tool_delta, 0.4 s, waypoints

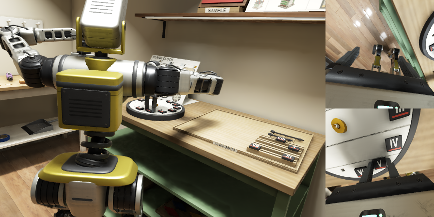R -36 344 1111, 0 100 0, 73 0 -68, 38. L -359 216 1107, 0 100 0, 100 0 0, 110. Base. Camera 388, 2 29 96, 100 -8 0

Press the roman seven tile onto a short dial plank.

R500500495500500500509 L500500500 B500500500
